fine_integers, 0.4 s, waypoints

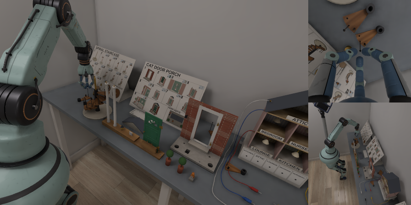R 452 328 886, 0 0 -100, -43 90 0, 13, tips 0 -14 146, 13 7 147, -12 7 146. Base. Camera -152 -559 1418, 73 44 -52, 57 -82 10
45209,32797,88581,-6953,30626,44,1269,0,-1424,14642,1258,705,14659,-1241,726,14617,0,0,0

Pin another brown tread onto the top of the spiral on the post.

45201,32894,86138,-6955,30616,45,1270,0,-1355,14643,1275,667,14658,-1245,738,14614,0,8,0
